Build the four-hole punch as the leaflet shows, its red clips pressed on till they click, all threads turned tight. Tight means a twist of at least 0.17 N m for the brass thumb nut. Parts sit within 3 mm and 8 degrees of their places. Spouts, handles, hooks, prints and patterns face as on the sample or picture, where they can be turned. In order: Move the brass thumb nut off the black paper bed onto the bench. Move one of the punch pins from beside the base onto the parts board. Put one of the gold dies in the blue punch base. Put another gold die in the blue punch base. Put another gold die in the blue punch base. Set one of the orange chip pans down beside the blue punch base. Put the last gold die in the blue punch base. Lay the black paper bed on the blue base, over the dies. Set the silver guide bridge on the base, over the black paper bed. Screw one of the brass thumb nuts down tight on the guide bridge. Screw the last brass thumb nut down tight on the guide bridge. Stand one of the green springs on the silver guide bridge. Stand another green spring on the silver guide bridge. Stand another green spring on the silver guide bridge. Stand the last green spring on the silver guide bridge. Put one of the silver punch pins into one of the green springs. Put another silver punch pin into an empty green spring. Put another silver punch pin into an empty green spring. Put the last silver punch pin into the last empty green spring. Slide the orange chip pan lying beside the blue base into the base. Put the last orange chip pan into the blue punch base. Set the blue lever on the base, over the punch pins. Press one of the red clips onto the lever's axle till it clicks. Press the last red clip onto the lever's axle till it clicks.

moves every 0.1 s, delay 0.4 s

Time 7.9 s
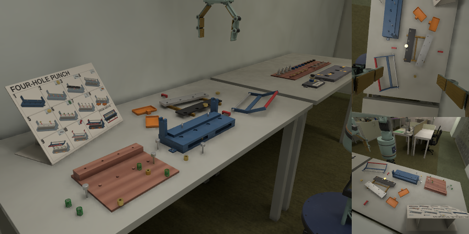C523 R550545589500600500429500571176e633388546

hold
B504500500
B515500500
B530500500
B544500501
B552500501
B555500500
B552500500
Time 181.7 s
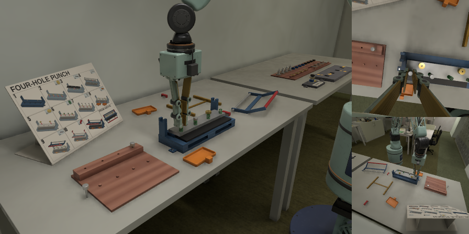C523 R505599473500600500570500571015e585428475

R500498500
R500493500
R500488499
R498486497
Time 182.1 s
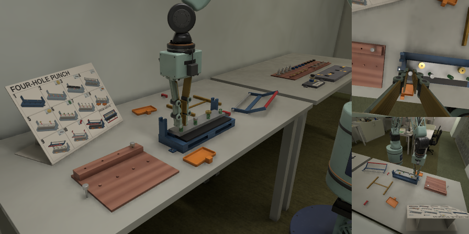C523 R505599473500600500572500569023e585428475

R494486493
R483489481
R472491468500500500505
R463499458
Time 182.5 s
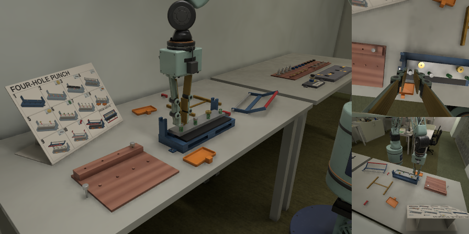C523 R505595473500600500572500569025e587426475

R459503454500499500500
R457507451
R457508450
R456508450
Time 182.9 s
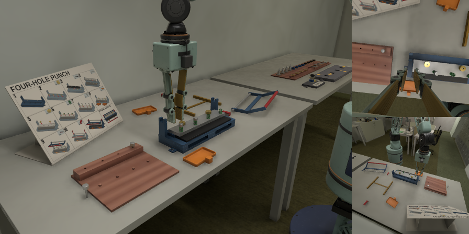C523 R496591463500600500572500569026e583429468

R456508451
R456508451498499502500
R457508451
R457508451
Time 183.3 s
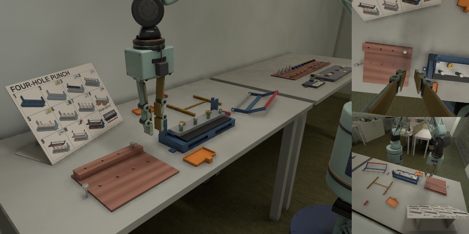C523 R478593443502600501572498570030e571443456

R457508451499499503500
R458510453
R462511458
R471512469
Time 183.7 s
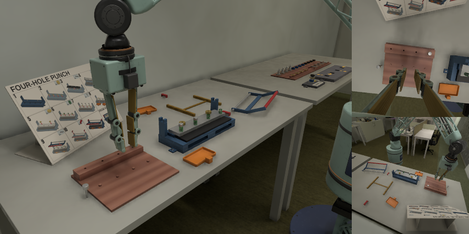C523 R460595422502600501571498570030e559460445

R481513479
R491512490
R497511498
R499505501
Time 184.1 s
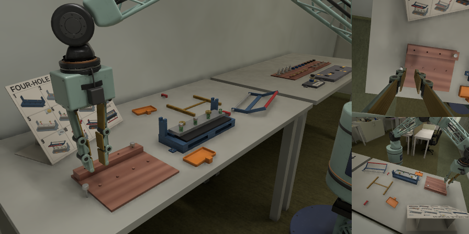C523 R444599404502600501571498571030e549481435

hold
hold
R500500500
hold
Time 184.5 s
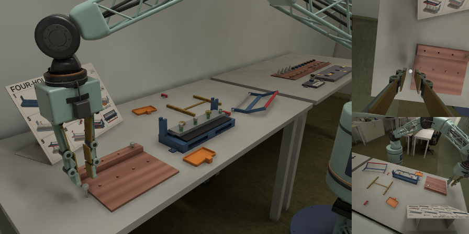C523 R440604400500600500571499571030e548485433

R500502500
R500505500500501500500
R500509500500502500500
R500512500500502500500
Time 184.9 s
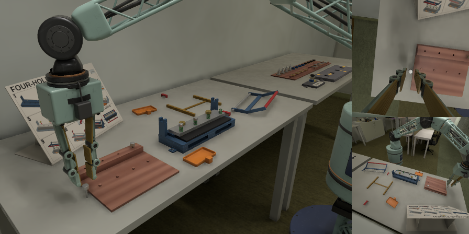C523 R440604400500600500571500571030e548484434

R500512500
R500511500
R500507500500499500481
R500503500500498500500
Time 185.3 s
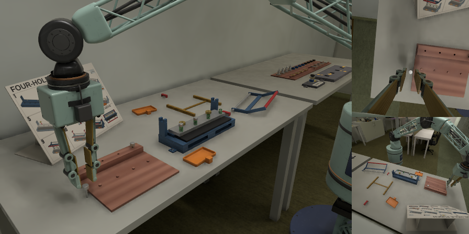C523 R440606400500600500572500569030e548485433

R500501500500498500500
R500500500
hold
hold
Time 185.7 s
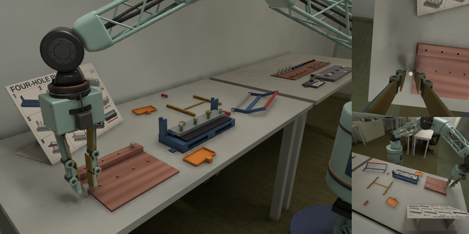C523 R440610400500600500572500570030e547487433

hold
hold
R500494500
R500489500
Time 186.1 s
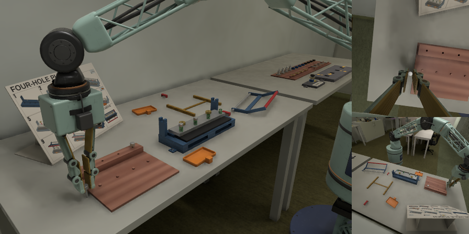C523 R440610400500600500571500571015e547487433

R501483501
R503481504
R512474514
R523469525
R534472537
R540481544
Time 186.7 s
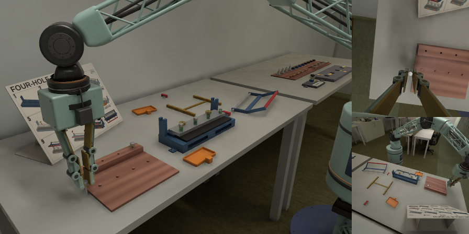C523 R440605400500600500571500571015e548483434

R543488548
R545490549
R545490549
R544491549
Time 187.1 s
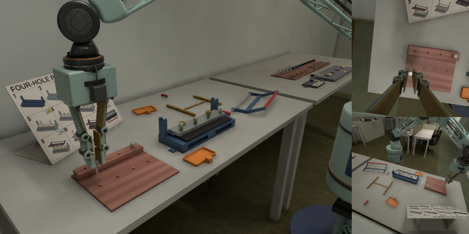C523 R451594412498600499571502571015e559460443

R544491550
R544492550
R545491550
R544492549
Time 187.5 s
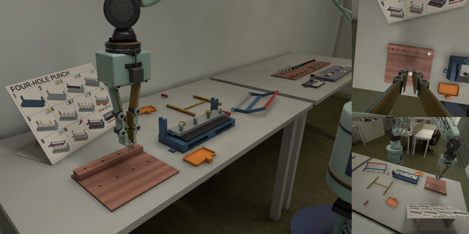C523 R470590433497600499571503571015e572441455

R544491549
R544492550
R544491550
R544492549
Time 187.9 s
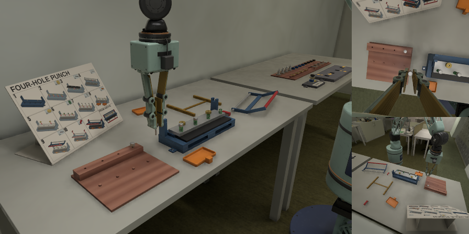C523 R489587453498600499571503571015e585428467

R544492549
R543493549
R542498547
R537504543
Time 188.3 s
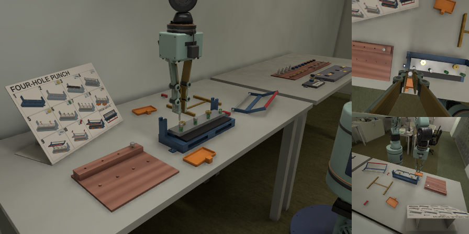C523 R508583474498600498571503571015e598417478

R526512530
R514518516
R504518506
R500512502
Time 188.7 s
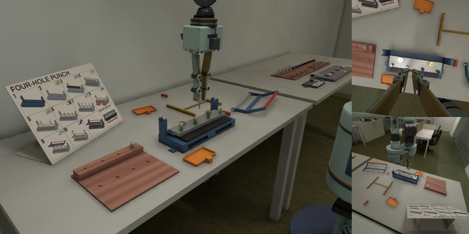C523 R527581494498600498571503571015e610411487

R499506500
hold
R500500500
hold
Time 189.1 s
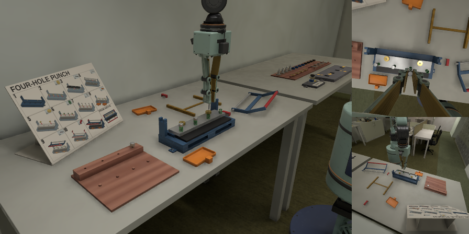C523 R532588500500600500571500571015e607413489

R500501500
R500504500
R500509500
R500513500
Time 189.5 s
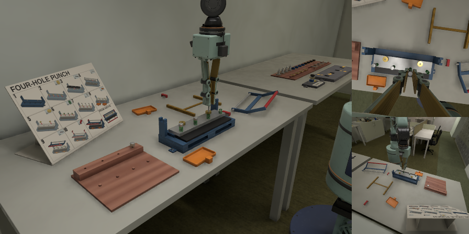C523 R532589500500600500571500571015e606413489

R499516499
R500515499
R500512500
R500509500
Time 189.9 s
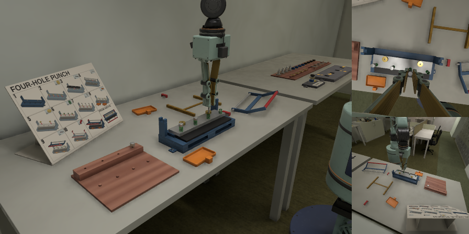C523 R532591500500600500571500571015e604414490

R500508500
R500505500
hold
hold
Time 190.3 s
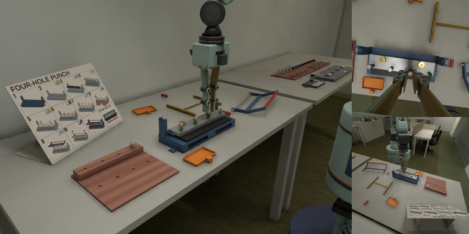C523 R532597500500600500571500571015e600417490

R500500500500501500510
R500500500500502500500
R500499500500502500500
R500497500
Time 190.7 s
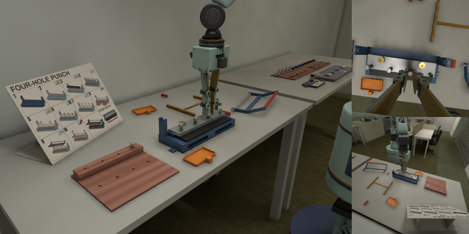C523 R532599500500600500571500571015e599417490

R500493500
R500490500
R499487500
R497484498500500500505
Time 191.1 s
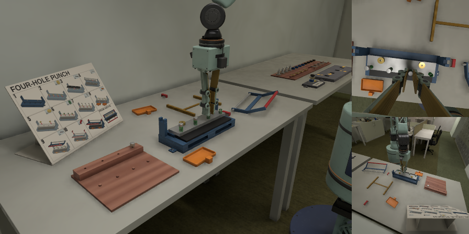C523 R532598500500600500572500569025e600417490

R488478492
R477475484
R463481475
R452491469500499499500
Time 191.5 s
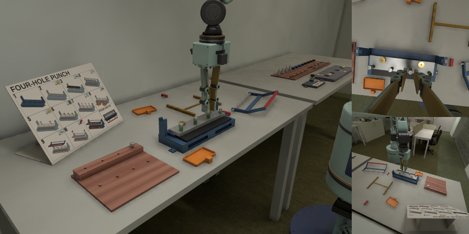C523 R532594500500600500572500569028e603415490

R447499466
R447502464
R448503464
R447504465499499502500
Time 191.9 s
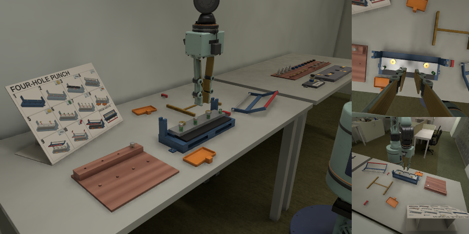C523 R521585493500600500572500569030e600416484

R447504465
R447504464
R447507465
R449512466
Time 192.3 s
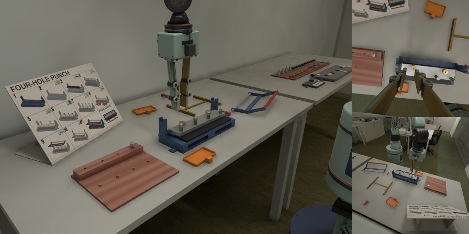C523 R498585478502600501572498570030e586427476

R456521471499499502500
R466530477
R479531486
R491525493
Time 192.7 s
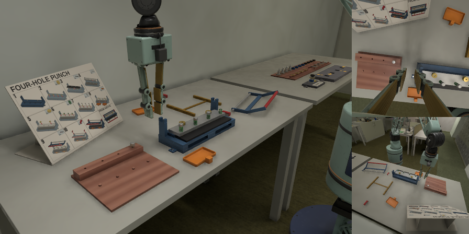C523 R476587464502600501571498570030e571440469

R498517498
R500512500
R500507500499500502500
hold
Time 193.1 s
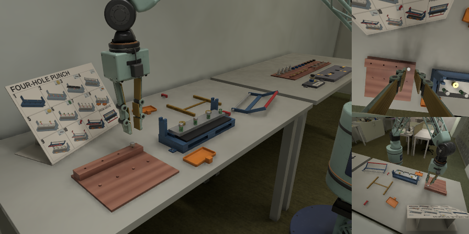C523 R464598455503600501571498571030e562452465

hold
R500503500500501500500
R500507500500502500500
R499511499
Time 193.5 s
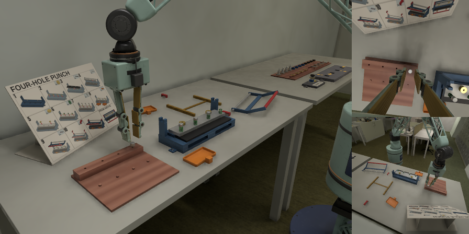C523 R464602455500600500571500571030e562452465

R500512499
R500511499
R500508500500500500481
R500505500500499500500
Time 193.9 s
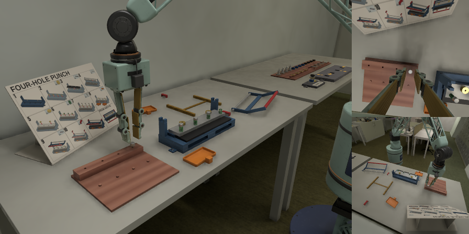C523 R464604455500600500572500569030e561453465

R500502500500498500500
R500500500
hold
hold
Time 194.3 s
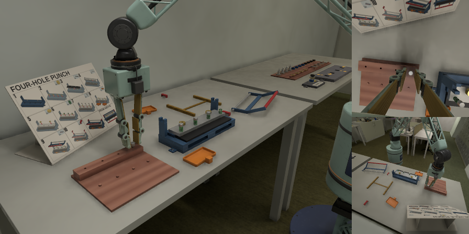C523 R463608455500600500572500570024e559455465

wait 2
R500493500
R500486500
R500481500
R500481500
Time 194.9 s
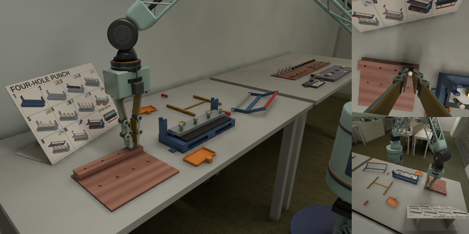C523 R464608455500600500571500571015e559455465

R501477501
R504471503
R512462509
R521455515
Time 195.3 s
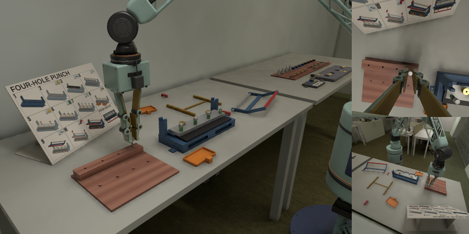C523 R464601455500600500571500571015e562452465

R534462525
R544476532
R550489537
R552495538
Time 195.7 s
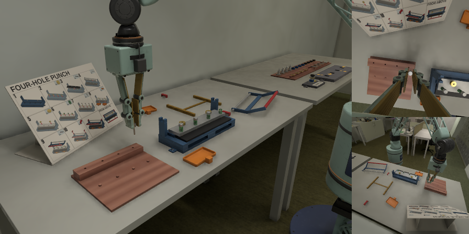C523 R468586459499600500571501571015e570442467

R552499539
R552499538
R553499538
R553499539
